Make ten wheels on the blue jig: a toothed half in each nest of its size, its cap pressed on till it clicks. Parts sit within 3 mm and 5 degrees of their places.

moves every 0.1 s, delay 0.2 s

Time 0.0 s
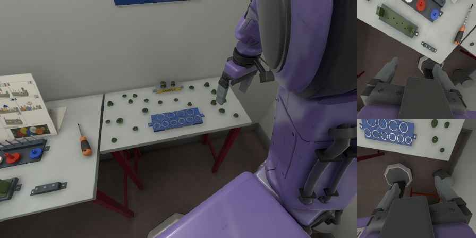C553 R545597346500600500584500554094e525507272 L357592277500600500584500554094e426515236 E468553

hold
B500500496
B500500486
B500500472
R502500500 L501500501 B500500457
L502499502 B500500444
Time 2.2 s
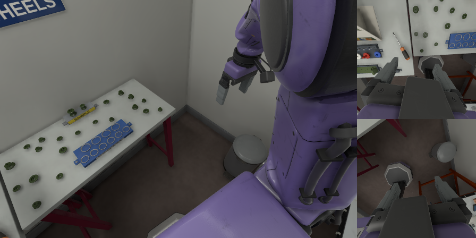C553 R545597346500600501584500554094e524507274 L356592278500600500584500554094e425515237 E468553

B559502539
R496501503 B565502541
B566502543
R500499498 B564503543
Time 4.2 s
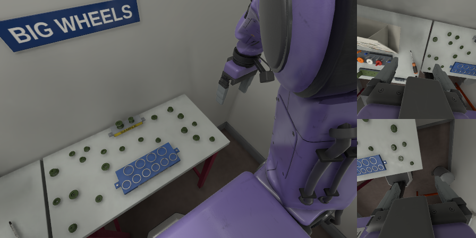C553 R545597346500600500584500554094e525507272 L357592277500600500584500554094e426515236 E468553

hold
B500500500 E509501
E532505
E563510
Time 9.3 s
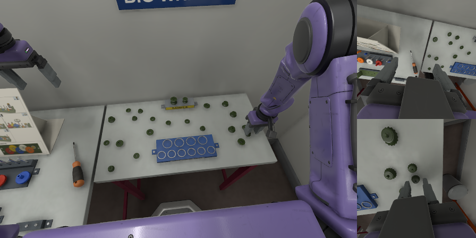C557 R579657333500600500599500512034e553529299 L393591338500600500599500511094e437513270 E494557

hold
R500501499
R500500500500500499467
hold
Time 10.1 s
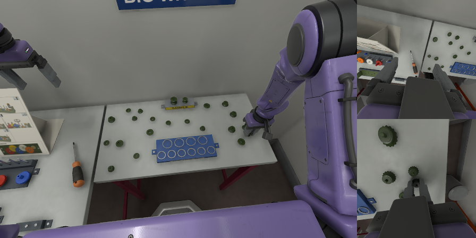C557 R579659333501600500599499512018e553531300 L393591338500600500599500511094e437513270 E494557

hold
Re511498499
Re522495498
Re531493497
Re533493496
Re533495496
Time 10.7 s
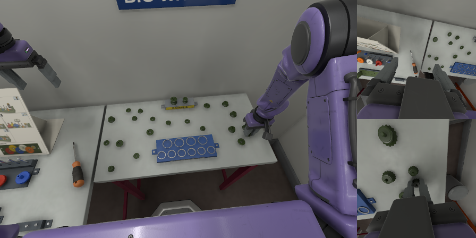C557 R579659333501600500599499512018e558529300 L393591338500600500599500511094e437513270 E494557

Re531497495
Re530498495
Re529499495
Re529500495
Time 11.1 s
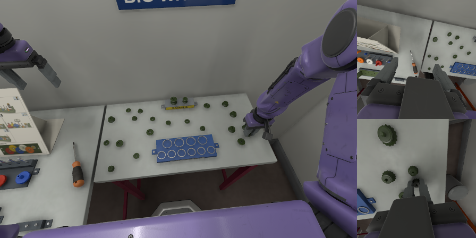C557 R579659333501600500599499512018e568528299 L393591338500600500599500511094e437513270 E494557

Re529501495
R497492499
R493482497
R480475491
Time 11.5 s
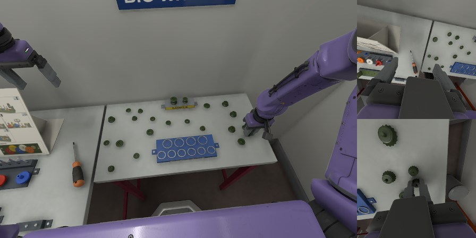C557 R579659333500600500599500512018e577528297 L393591338500600500599500511094e437513270 E494557

R465475484
R451482477
R444490474
R441497472
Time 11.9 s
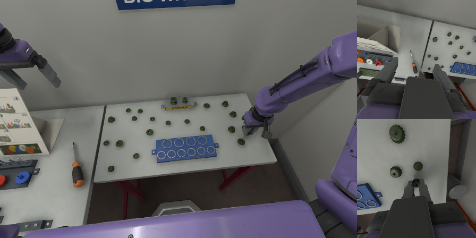C557 R570651329501600501599499512018e571521292 L393591338500600500599500511094e437513270 E494557

R441500472
R441501472e464495491
R441501472e464497491
R447503474e468499492
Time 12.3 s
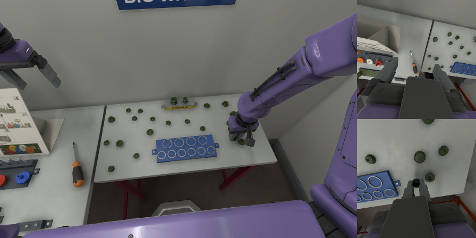C557 R554650321501600500599499512018e557518288 L393591338500600500599500511094e437513270 E494557

R456504479e471500494
R470504486e480502496
Re490501498
hold
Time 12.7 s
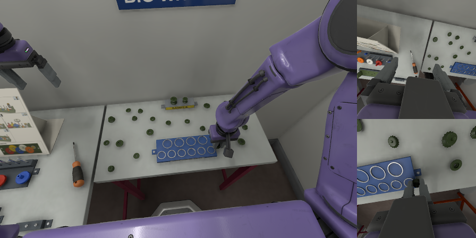C557 R538651313501600500599499512018e547518286 L393591338500600500599500511094e437513270 E494557

hold
R500500500500500501500
hold
hold
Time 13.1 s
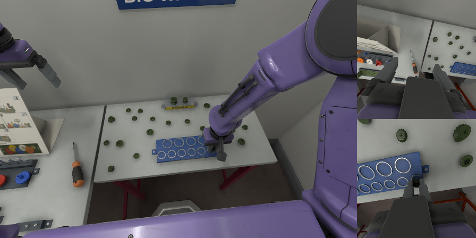C557 R535652312501600500599499512018e546518286 L393591338500600500599500511094e437513270 E494557

hold
R500507500
R500513500
R500514500
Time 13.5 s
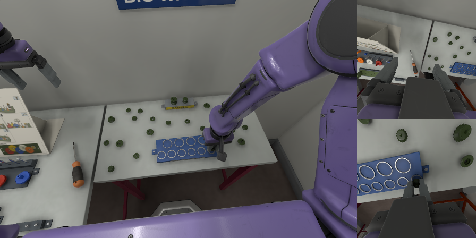C557 R535652312500600500599500512018e547518286 L393591338500600500599500511094e437513270 E494557

R500510500500500500510
hold
hold
hold
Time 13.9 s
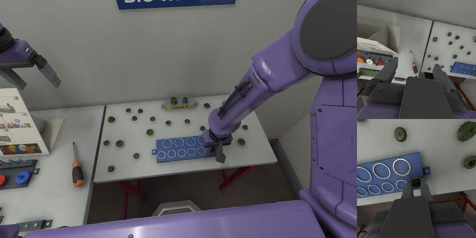C557 R535656312500600500599500512028e546520289 L393591338500600500599500511094e437513269 E494557

hold
hold
R499490505
R497481513
R493478529
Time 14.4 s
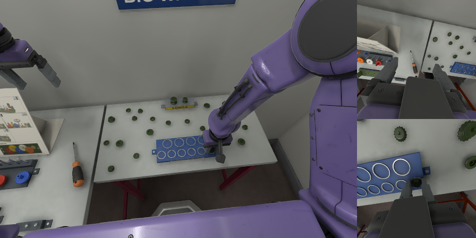C557 R535655312500600500599500512028e546520289 L393591338500600500599500511094e437513270 E494557

R490483544500500500506
R487493557
R487500561
R488506554
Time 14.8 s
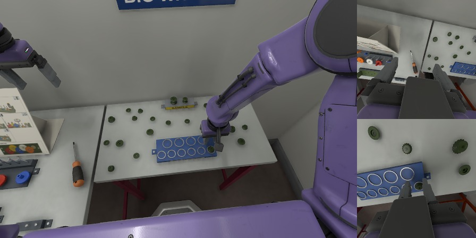C557 R532649324500600500599500512034e548520289 L393591338500600500599500511094e437513270 E494557

R491509541
R494508524
R497505512
hold
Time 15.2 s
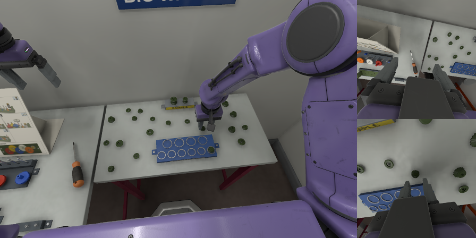C557 R528652339500600500599500512034e547527296 L393591338500600500599500511094e437513270 E494557

hold
hold
R500510500
R500519500
R500522500
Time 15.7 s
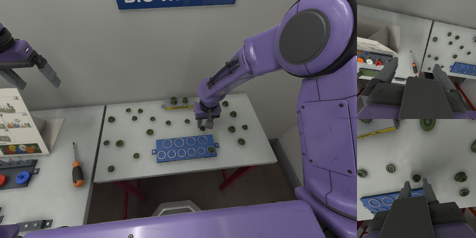C557 R528652340500600500599500512034e547528297 L393591338500600500599500511094e437513270 E494557

R500517500
R500509500
hold
hold
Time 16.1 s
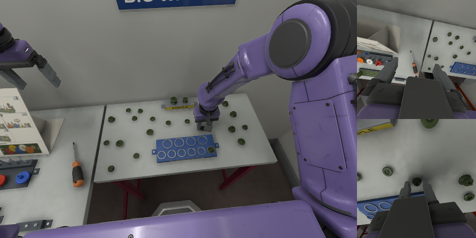C557 R528658340500600500599500512034e546532299 L393591338500600500599500511094e437513269 E494557

R500500500500500500466
hold
hold
hold
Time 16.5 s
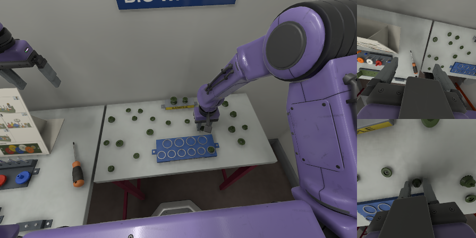C557 R528659340500600500599500512019e545532300 L393591338500600500599500511094e437513270 E494557

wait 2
R500489495
R499478488
R496473471
R494476454
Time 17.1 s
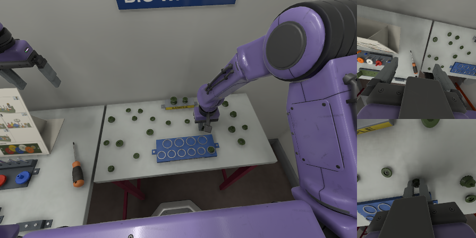C557 R528656338500600500599500512018e546530298 L393591337500600500599500511094e437513269 E494557

R492486440
R492494436
R492501443
R494504455
